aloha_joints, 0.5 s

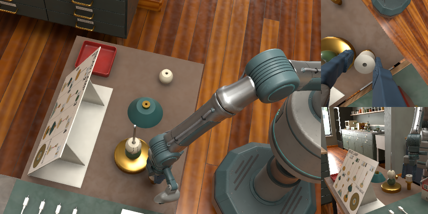R joints -56 58 85 0 37 -1, 380 517 845, -1 0 -100, -83 55 0, 53. Torso joints 260. Base. Camera 187 976 2241, 22 -43 -88, -81 -58 8
[-0.975, 1.005, 1.486, 0.006, 0.654, -0.013, 0.59, 0.260, 0.000, 0.000, 0.000]

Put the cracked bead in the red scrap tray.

[-0.979, 0.958, 1.505, 0.003, 0.676, -0.006, 0.69, 0.260, 0.000, 0.000, 0.000]
